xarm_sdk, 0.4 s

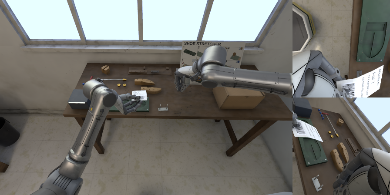R 610 -240 242, -7 -4 -100, 86 50 -9, 0, tips 18 45 134, 25 57 135, 6 54 135, -11 55 132. L 599 -23 207, 43 -87 -23, 25 -13 96, 0, tips 18 -44 133, 26 -55 136, 6 -56 135, -12 -52 131. Base. Head -7 49. Camera 133 -11 753, 65 -8 -75, -12 -99 0
right.set_servo_cartesian([610.4, -240.4, 242.5, -175.0, 0.0, 120.1])
right.set_gripper_position(0)
right.move_thumb(17.7, 45.0, 133.8)
right.move_index(24.8, 56.9, 135.2)
right.move_middle(6.5, 54.1, 135.2)
right.move_ring(-11.1, 55.3, 131.5)
left.set_servo_cartesian([599.2, -23.2, 206.6, 103.8, 9.5, 28.6])
left.set_gripper_position(0)
left.move_thumb(17.6, -44.2, 133.2)
left.move_index(25.7, -55.0, 135.8)
left.move_middle(6.3, -56.4, 134.9)
left.move_ring(-11.7, -51.5, 131.2)
base.move(0.0, 0.0, 0.0)
head.move(-6.8, 48.7)

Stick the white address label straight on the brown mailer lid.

right.set_servo_cartesian([610.3, -240.5, 242.5, -175.0, 0.0, 120.1])
right.set_gripper_position(1)
right.move_thumb(17.9, 47.1, 133.5)
right.move_index(24.5, 55.5, 134.7)
right.move_middle(6.4, 53.2, 134.8)
right.move_ring(-11.1, 55.2, 131.5)
left.set_servo_cartesian([607.8, -91.5, 214.2, 104.3, 10.1, 29.3])
left.move_thumb(15.5, -61.8, 126.3)
left.move_index(22.8, -44.2, 131.6)
left.move_middle(5.9, -49.4, 130.9)
left.move_ring(-11.7, -52.0, 131.1)
